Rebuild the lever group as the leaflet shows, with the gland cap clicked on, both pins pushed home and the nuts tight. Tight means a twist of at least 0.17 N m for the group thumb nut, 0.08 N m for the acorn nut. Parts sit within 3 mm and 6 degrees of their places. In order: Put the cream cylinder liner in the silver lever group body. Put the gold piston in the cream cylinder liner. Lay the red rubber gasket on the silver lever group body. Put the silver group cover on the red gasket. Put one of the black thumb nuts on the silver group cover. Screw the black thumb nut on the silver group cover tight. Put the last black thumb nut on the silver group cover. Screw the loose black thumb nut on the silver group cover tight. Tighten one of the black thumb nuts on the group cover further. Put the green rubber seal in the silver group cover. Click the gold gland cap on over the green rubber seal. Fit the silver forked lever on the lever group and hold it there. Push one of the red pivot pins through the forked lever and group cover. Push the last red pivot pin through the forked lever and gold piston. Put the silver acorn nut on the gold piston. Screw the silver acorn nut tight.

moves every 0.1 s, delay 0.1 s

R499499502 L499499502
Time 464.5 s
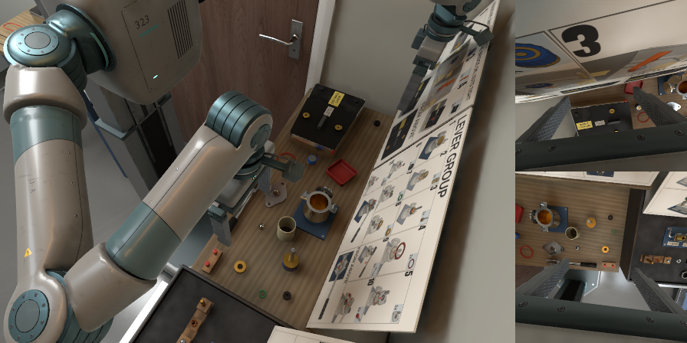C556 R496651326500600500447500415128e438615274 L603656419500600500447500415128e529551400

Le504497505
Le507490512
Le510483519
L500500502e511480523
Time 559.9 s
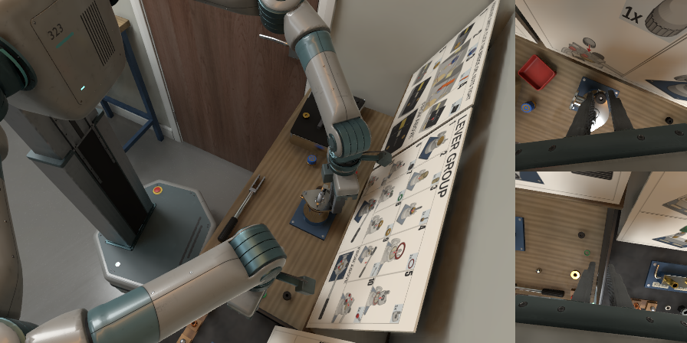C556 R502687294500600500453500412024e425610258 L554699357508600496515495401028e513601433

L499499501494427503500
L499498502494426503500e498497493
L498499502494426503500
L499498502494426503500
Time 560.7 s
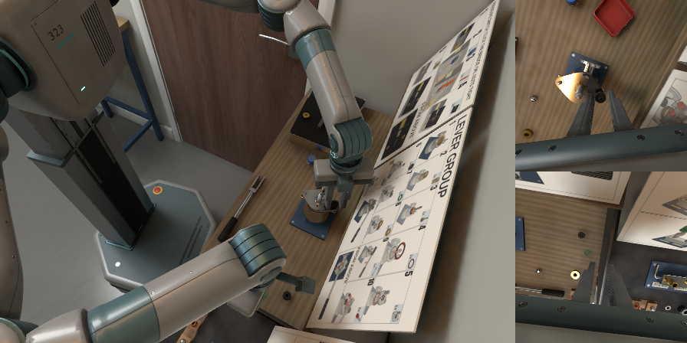C556 R502687294500600500453500412024e425611258 L554699357507600496600493504028e513599431

hold
L499499502
L499499502500500500491
hold
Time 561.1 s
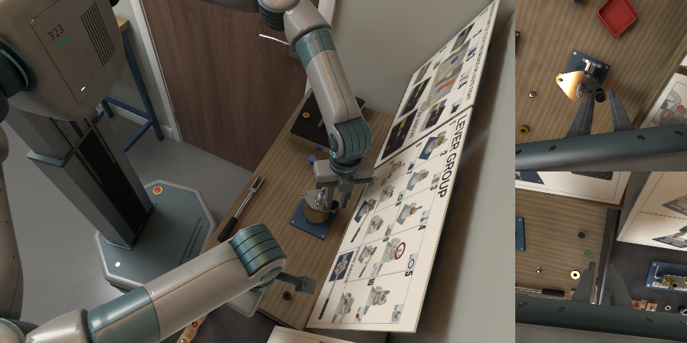C556 R502687294500600500453500412024e425611258 L554698357507600496599493507028e513599431

hold
L500499502500500499491
hold
hold
hold
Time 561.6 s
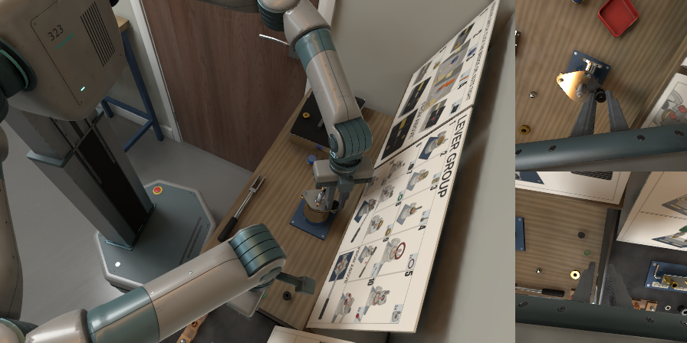C556 R502687294500600500453500412024e425611258 L553698357507600496600493507021e513599431

hold
L500499502502523498500
L500499502503546497500e500507498
L500499502505565497500
L500499502505571496500e499506497
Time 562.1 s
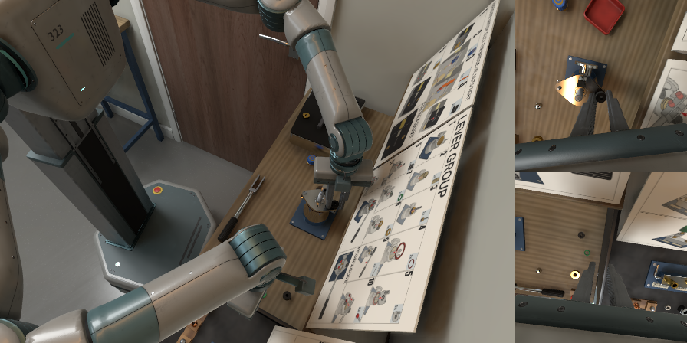C556 R502687294500600500453500412024e425611258 L553698357506600496597493479021e513599431

L500499502505573495500
L501499501505574495500
L501499501505574495500e499506498
L501499501505574496500
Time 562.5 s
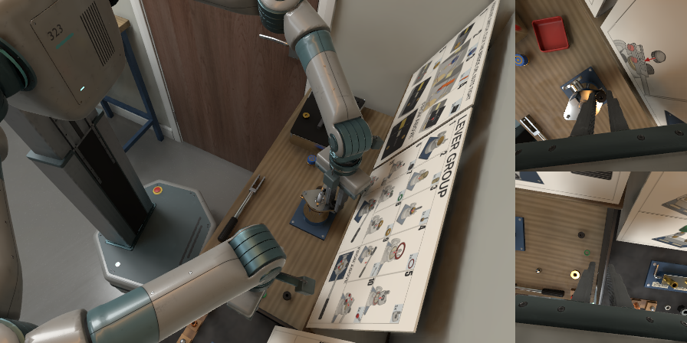C556 R501687294500600500453500412024e425610258 L553699357507600496542494410021e513601432

L501499501505574496500
L501499501505574496500e499505499
L501499501505574496500
L501499501506574496500
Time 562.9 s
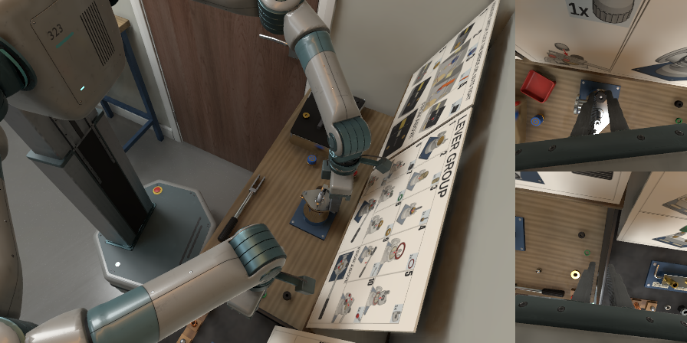C556 R502687294500600500453500412024e425610258 L553699357507600496472498404021e514602433

L501499500506574496500e498507494
L501499500506574496500
L501499500506574496500e497504496
L501499500505574495500
